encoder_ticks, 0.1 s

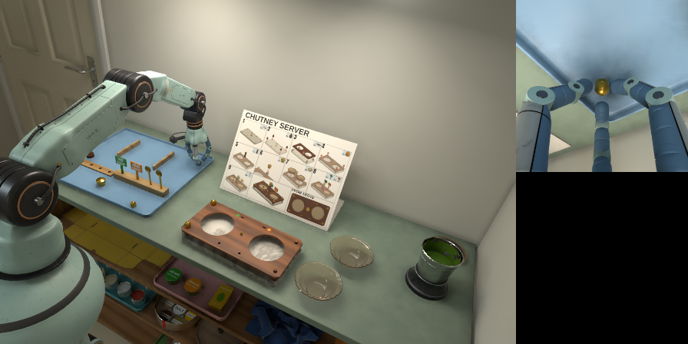R joints -6 65 51 -4 55 -20, 680 59 32, 7 -4 -100, 88 47 4, 25, tips 0 -21 146, 18 10 146, -18 10 146. Torso joints 308. Base. Camera -315 -695 831, 74 36 -56, 48 -87 7
1982,2782,2633,2005,2676,1817,25,0,-21,146,18,10,146,-18,10,146,308,0,0,2048

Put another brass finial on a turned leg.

1982,2782,2632,2005,2676,1817,27,0,-22,146,19,11,147,-18,11,147,308,0,0,2048
